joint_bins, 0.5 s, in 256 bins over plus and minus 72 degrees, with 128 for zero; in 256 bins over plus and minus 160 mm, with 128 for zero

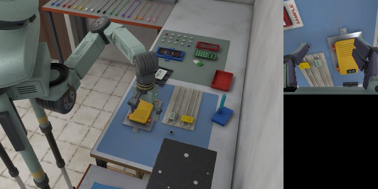R joints -59 102 69 132 67 97 55, 548 -57 127, 0 0 -100, -75 66 0, 96. Torso joints 606. Base. Camera 402 -781 926, 13 72 -69, 98 -19 -1

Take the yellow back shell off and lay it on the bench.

102 117 137 129 141 129 142 204 128 128 128 128
